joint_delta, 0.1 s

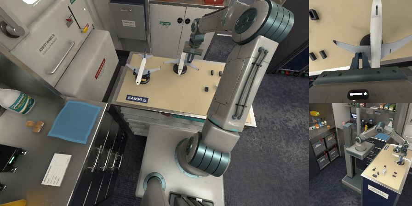R joints 12 44 26 87 -23 54 27, 637 52 95, 1 -1 -100, 9 100 -1, 9. Torso joints 578. Base. Camera -14 162 690, 45 9 -89, 19 -98 0

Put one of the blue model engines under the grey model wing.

R500500500500500500500511 B500500500
